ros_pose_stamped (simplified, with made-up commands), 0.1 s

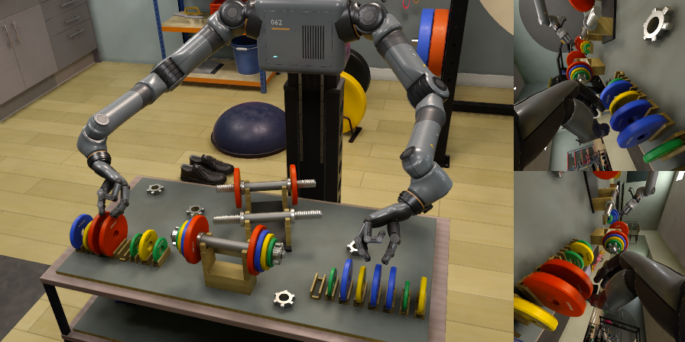R 722 -396 900, 77 1 -64, 1 100 2, 23, tips 17 27 123, 25 67 124, 6 67 125, -13 40 67. L 728 325 888, 76 -2 -65, 2 100 -1, 24, tips 17 -27 123, 25 -67 124, 6 -67 124, -13 -41 66. Base. Camera 1695 380 1727, -80 -28 -53, -29 95 -6
right_pose: {position: {x: 0.7222, y: -0.3963, z: 0.9003}, orientation: {x: 0.007, y: 0.905, z: 0.009, w: 0.425}}
right_gripper: {position: 0.0229}
right_thumb: {thumb_x: 0.0172, thumb_y: 0.0273, thumb_z: 0.1233}
right_index: {index_x: 0.0253, index_y: 0.0668, index_z: 0.1244}
right_middle: {middle_x: 0.0056, middle_y: 0.0666, middle_z: 0.1246}
right_ring: {ring_x: -0.0131, ring_y: 0.0402, ring_z: 0.0667}
left_pose: {position: {x: 0.7282, y: 0.3246, z: 0.8876}, orientation: {x: 0.007, y: 0.909, z: -0.007, w: 0.416}}
left_gripper: {position: 0.0242}
left_thumb: {thumb_x: 0.0172, thumb_y: -0.0266, thumb_z: 0.1233}
left_index: {index_x: 0.0254, index_y: -0.0673, index_z: 0.1243}
left_middle: {middle_x: 0.0056, middle_y: -0.0674, middle_z: 0.1244}
left_ring: {ring_x: -0.0131, ring_y: -0.0406, ring_z: 0.0662}
base: {forward: 0.0000, left: 0.0000, turn_left: 0.000}

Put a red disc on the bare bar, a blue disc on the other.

right_pose: {position: {x: 0.7221, y: -0.3970, z: 0.8999}, orientation: {x: 0.008, y: 0.905, z: 0.006, w: 0.425}}
right_gripper: {position: 0.0234}
right_thumb: {thumb_x: 0.0173, thumb_y: 0.0270, thumb_z: 0.1234}
right_index: {index_x: 0.0254, index_y: 0.0670, index_z: 0.1244}
right_middle: {middle_x: 0.0056, middle_y: 0.0668, middle_z: 0.1246}
right_ring: {ring_x: -0.0131, ring_y: 0.0401, ring_z: 0.0672}
left_pose: {position: {x: 0.7378, y: 0.3306, z: 0.8805}, orientation: {x: 0.010, y: 0.907, z: -0.005, w: 0.421}}
left_gripper: {position: 0.0244}
left_thumb: {thumb_x: 0.0172, thumb_y: -0.0264, thumb_z: 0.1234}
left_index: {index_x: 0.0255, index_y: -0.0674, index_z: 0.1243}
left_ring: {ring_x: -0.0132, ring_y: -0.0406, ring_z: 0.0663}
